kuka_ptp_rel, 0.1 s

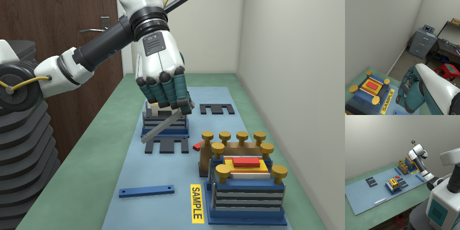R joints 35 10 88 -31 -104 88, 540 -413 212, 34 -4 -94, -14 -99 0, 6, tips 18 31 108, 18 60 108, 6 45 63, -10 44 56, -22 42 51. Torso joints 385. Base. Camera 458 -832 398, 12 90 -41, 99 -14 -1

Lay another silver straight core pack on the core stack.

PTP_REL {A1 0.01, A2 -0.15, A3 0.06, A4 -0.20, A5 -0.05, A6 -0.05}
GRIP(0.0)
SET_base({forward 0.4, left 16.2, turn_left -0.01})
